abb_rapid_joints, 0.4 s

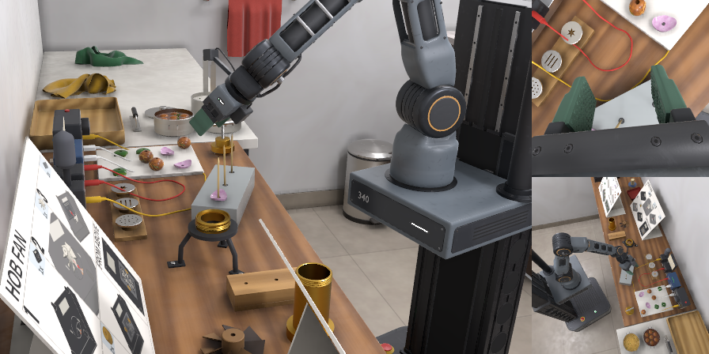R joints 16 11 120 115 -32 98, 481 -214 168, 34 -60 -73, -87 -48 -2, 61. Torso joints 484. Base. Camera 1089 912 576, -52 -77 -38, -84 55 3
MoveAbsJ [15.9,10.7,120.4,114.9,-31.9,97.9], vmax, fine, tool0;
g_MoveTo 61.3;
Set_torso [484.2];
Set_base [0.0,0.0,0.0];

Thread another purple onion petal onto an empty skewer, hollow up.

MoveAbsJ [25.9,21.0,111.1,114.2,-33.3,101.4], vmax, fine, tool0;
Set_base [-0.1,0.0,0.0];
